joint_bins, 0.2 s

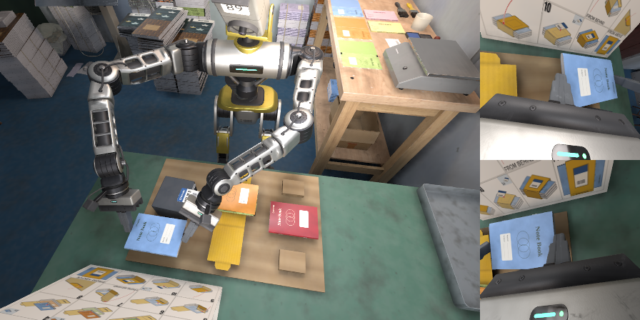R joints 102 48 -120 75 -83 40 26, 632 -320 85, 53 13 -84, 3 -99 -14, 0. L joints 85 -5 -100 48 -107 35 52, 646 -137 83, 57 -46 -68, -33 -89 32, 0. Torso joints 354. Base. Camera 847 43 790, -58 -5 -81, -9 100 0

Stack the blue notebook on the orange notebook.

135 129 131 129 130 137 126 0 135 130 131 133 131 135 128 1 128 128 128 128
